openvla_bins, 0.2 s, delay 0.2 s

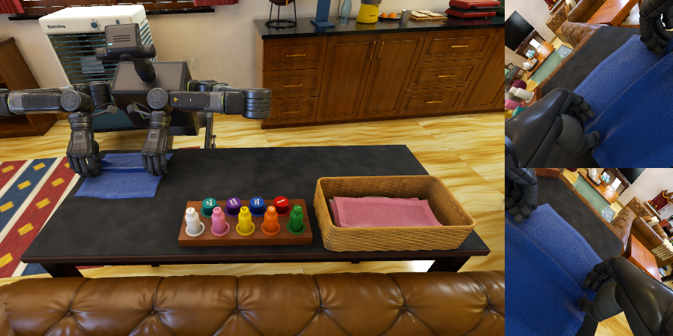R -520 5 882, 2 78 63, 18 62 -77, 23, tips 15 29 124, 21 66 125, 4 67 125, -13 69 122, -27 71 109. L -319 0 882, 2 77 63, 17 -63 76, 25, tips 15 -26 124, 21 -67 125, 4 -67 124, -13 -68 122, -27 -71 109. Base. Camera 572, -2 -77 -64

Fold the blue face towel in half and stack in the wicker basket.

128 128 128 128 128 128 0 130 141 124 128 121 127 128 124 127 128 128 128 128 128 128 128 128 128 128 128 128 0 130 110 121 127 137 125 128 134 126 128 128 128 128 128 128 128 128 128
